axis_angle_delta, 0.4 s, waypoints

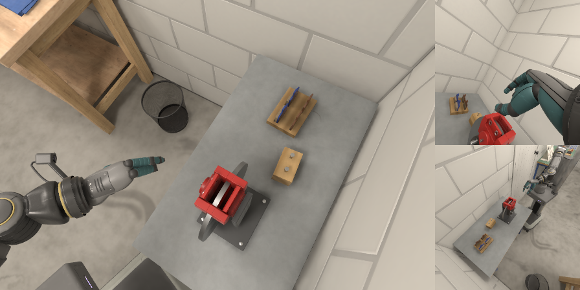R 539 108 408, 64 0 -77, 66 -50 55, 17, tips 12 18 105, 13 60 106, 5 36 62. Base. Camera 569 -93 846, 17 31 -94, 74 -67 -9

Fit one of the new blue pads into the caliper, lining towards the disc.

position: 0.0 0.1 0.0; rotation: -0.83 0.41 -0.39 0.1; thumb: 0.0 0.0 0.0; index: 0.0 0.0 0.0; middle: 0.0 0.0 0.0
base: 0.7 11.9 -11.4
